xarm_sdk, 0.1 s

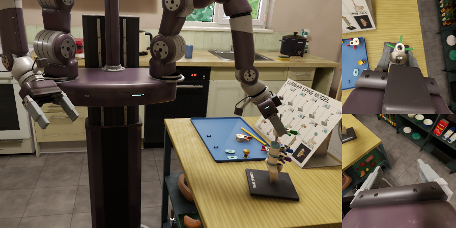R 298 -164 303, 58 53 -62, 74 -65 13, 94. L 293 538 234, 21 57 -79, 94 -35 0, 45. Base. Camera 1101 -48 627, -90 23 -36, 22 97 4
right.set_servo_cartesian([298.5, -163.9, 303.1, 168.1, -50.6, 57.9])
right.set_gripper_position(850)
left.set_servo_cartesian([293.2, 538.5, 233.7, -179.8, -37.6, 69.5])
left.set_gripper_position(407)
base.move(0.0, 0.0, 0.0)

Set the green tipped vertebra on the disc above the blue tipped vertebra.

right.set_servo_cartesian([298.5, -164.0, 303.0, 168.0, -50.6, 58.0])
left.set_servo_cartesian([292.5, 538.4, 207.7, -179.8, -37.7, 69.5])
left.set_gripper_position(317)
base.move(-0.2, -0.1, 0.0)
